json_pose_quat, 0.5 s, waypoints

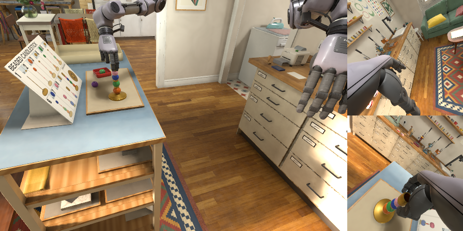R 456 -333 177, 0 -2 -100, 62 79 -2, 38, tips 15 20 124, 23 73 125, 5 73 125, -11 40 66, -27 37 59. L 593 424 332, 0 0 -100, -100 0 0, 96, tips 15 12 123, 26 -105 124, 5 -106 125, -16 -106 122, -40 -102 103. Base. Camera 1092 346 542, -72 -38 -58, -51 86 6
{"right": {"position": [0.456, -0.333, 0.177], "rotation": [0.002, 0.327, 0.945, -0.009], "gripper": 0.038, "thumb": [0.015, 0.020, 0.124], "index": [0.023, 0.073, 0.125], "middle": [0.005, 0.073, 0.125], "ring": [-0.011, 0.040, 0.066], "little": [-0.027, 0.037, 0.059]}, "left": {"position": [0.593, 0.424, 0.332], "rotation": [0.000, -0.707, 0.707, 0.000], "gripper": 0.096, "thumb": [0.015, 0.012, 0.123], "index": [0.026, -0.105, 0.124], "middle": [0.005, -0.106, 0.125], "ring": [-0.016, -0.106, 0.122], "little": [-0.040, -0.102, 0.103]}, "base": [0.000, 0.000, 0.000]}

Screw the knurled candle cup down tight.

{"right": {"position": [0.457, -0.333, 0.179], "rotation": [-0.001, -0.213, 0.977, -0.001], "index": [0.023, 0.073, 0.126], "middle": [0.005, 0.072, 0.125], "ring": [-0.012, 0.040, 0.065]}, "left": {"position": [0.593, 0.424, 0.333]}}
